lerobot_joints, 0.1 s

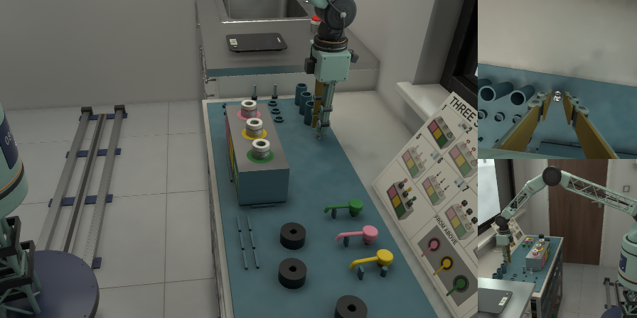R joints 7 64 71 0 45 4, 990 -114 56, 0 0 -100, -19 -98 0, 32. Torso joints 224. Base. Camera 413 -1088 716, 26 77 -58, 95 -31 0
{"j1.pos": 6.8, "j2.pos": 64.1, "j3.pos": 71.0, "j4.pos": 0.2, "j5.pos": 45.1, "j6.pos": 3.8, "grip.pos": 18, "t1.pos": 224.0, "forward.pos": 0.0, "left.pos": 0.0, "turn_left.pos": 0.0}

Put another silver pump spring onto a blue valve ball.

{"j1.pos": 6.8, "j2.pos": 64.2, "j3.pos": 70.9, "j4.pos": 0.2, "j5.pos": 45.1, "j6.pos": 3.8, "grip.pos": 0, "t1.pos": 224.0, "forward.pos": 0.0, "left.pos": 0.2, "turn_left.pos": 0.0}
